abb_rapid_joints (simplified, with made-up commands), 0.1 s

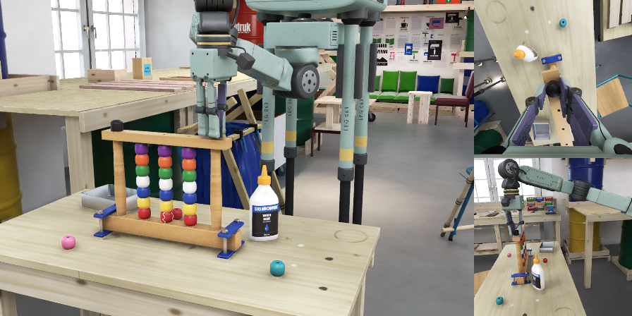R joints 23 108 -86 52 -78 104 -49, 867 51 252, -1 -1 -100, 99 -17 -1, 24. Torso joints 611. Camera 1732 502 414, -88 -41 -23, -42 91 0
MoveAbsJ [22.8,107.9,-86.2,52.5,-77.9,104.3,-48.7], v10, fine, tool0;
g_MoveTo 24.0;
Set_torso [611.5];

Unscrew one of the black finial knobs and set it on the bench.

MoveAbsJ [22.6,107.1,-84.7,52.2,-79.2,104.5,-80.2], v60, fine, tool0;
g_MoveTo 0.0;
